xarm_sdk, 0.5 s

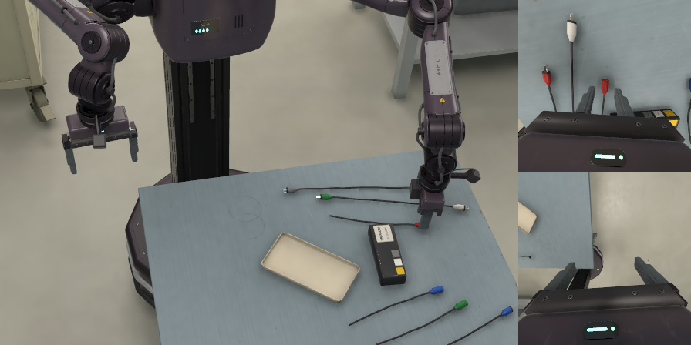R 442 -320 319, 0 0 -100, 0 -100 0, 110. L 549 376 37, 0 0 -100, 94 -34 0, 36. Camera 1626 -395 1591, -63 21 -75, 29 96 3
right.set_servo_cartesian([442.2, -319.6, 319.2, 180.0, 0.1, 0.0])
right.set_gripper_position(850)
left.set_servo_cartesian([549.1, 376.4, 37.3, 179.9, 0.1, 69.8])
left.set_gripper_position(282)

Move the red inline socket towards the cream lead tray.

right.set_servo_cartesian([442.2, -319.7, 319.2, 180.0, 0.1, 0.0])
left.set_servo_cartesian([549.7, 377.4, 15.2, 179.8, 0.0, 69.8])
